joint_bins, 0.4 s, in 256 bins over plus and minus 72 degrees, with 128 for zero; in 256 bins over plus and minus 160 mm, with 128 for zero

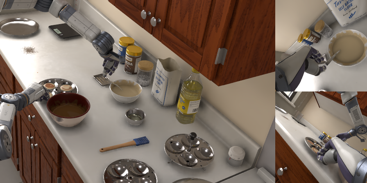R joints 18 -4 -93 79 -61 -35 86, 283 306 28, 37 52 -77, 44 62 64, 0, tips 15 37 125, 20 51 126, 4 51 124, -13 49 122, -28 49 109. L joints 70 52 -93 86 44 -81 89, 573 402 107, -21 9 -97, -66 -75 7, 19, tips 15 -30 125, 21 -64 126, 4 -64 125, -12 -64 121, -28 -66 109. Torso joints 907. Base. Camera 393 -1184 1073, 17 82 -55, 98 -12 12

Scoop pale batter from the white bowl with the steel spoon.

128 128 128 128 128 128 128 1 128 128 128 128 128 128 128 128 128 128 128 128 128 128 128 128 105 130 95 131 117 131 52 128 128 128 128 128 128 128 128 128 128 128 128 128 128 128 128 128 128 128
